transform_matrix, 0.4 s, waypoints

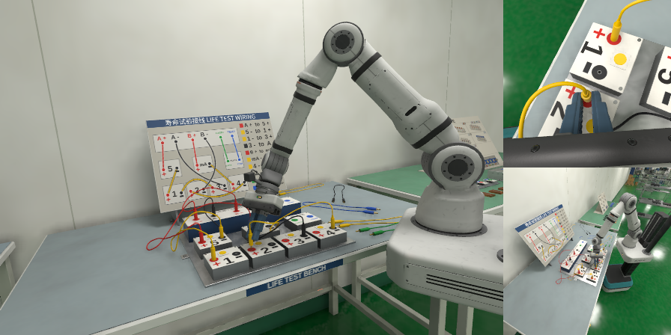R 502 254 78, 3 58 -81, 100 -5 0, 11. Base. Camera 33 874 421, 58 -79 -19, -81 -58 -7
matrix: 0.039 0.999 0.026 0.502 0.814 -0.047 0.579 0.254 0.580 -0.001 -0.815 0.078; gripper: 0.011
base: 0.000 0.000 0.000

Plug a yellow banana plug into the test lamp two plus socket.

matrix: 0.039 0.999 0.026 0.502 0.814 -0.047 0.579 0.254 0.580 -0.001 -0.815 0.073; gripper: 0.000
